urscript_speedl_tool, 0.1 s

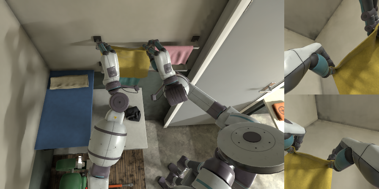R 71 560 558, -49 13 86, -5 -99 12, 0, tips 20 46 154, 33 60 154, 6 63 155. L -122 560 541, -40 14 90, 6 99 -13, 0, tips 20 -44 154, 27 -63 155, 6 -61 154. Base. Camera 2227, 7 87 48, 100 -8 0

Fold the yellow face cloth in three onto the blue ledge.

speedl(in_tool([0.000, 0.000, 0.000, 0.00, 0.00, 0.00]), a=5) # right
rq_move(255) # right
set_thumb([0.000, 0.000, 0.000]) # right
set_index([0.000, 0.000, 0.000]) # right
set_middle([0.000, 0.000, 0.000]) # right
speedl(in_tool([0.000, 0.000, 0.000, 0.00, 0.00, 0.00]), a=5) # left
rq_move(255) # left
set_thumb([0.000, 0.000, 0.000]) # left
set_index([0.000, 0.000, 0.000]) # left
set_middle([0.000, 0.000, 0.000]) # left
set_base([0.000, 0.000, 0.00])
